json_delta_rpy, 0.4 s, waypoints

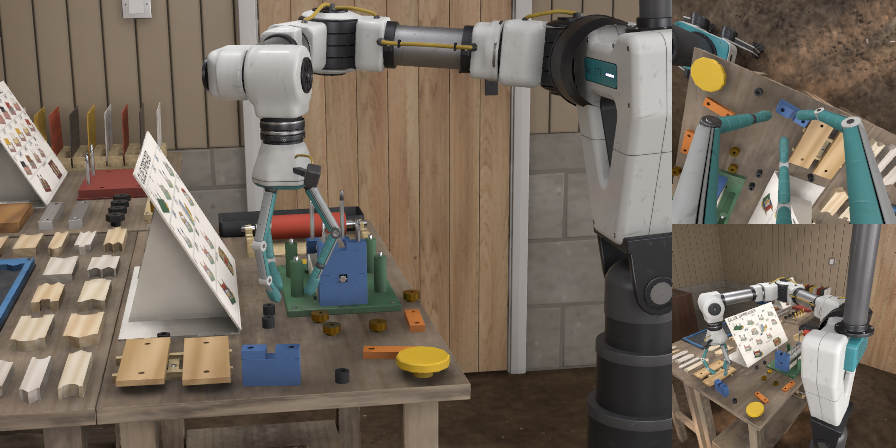R 508 -5 140, 0 0 -100, 99 -14 0, 44, tips 0 -28 199, 25 14 200, -25 14 200. Base. Camera 632 1458 588, -13 -96 -24, -99 14 -2

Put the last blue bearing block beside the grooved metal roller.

{"arm": {"position": {"x": 2.1, "y": -2.4, "z": -93.3}, "rotation": {"roll": 0.0, "pitch": 0.2, "yaw": -0.5}, "index": {"index_x": 0.1, "index_y": 0.0, "index_z": -0.1}, "middle": {"middle_x": -0.1, "middle_y": 0.0, "middle_z": -0.1}}, "base": {"forward": 0.0, "left": -0.2, "turn_left": 0.0}}
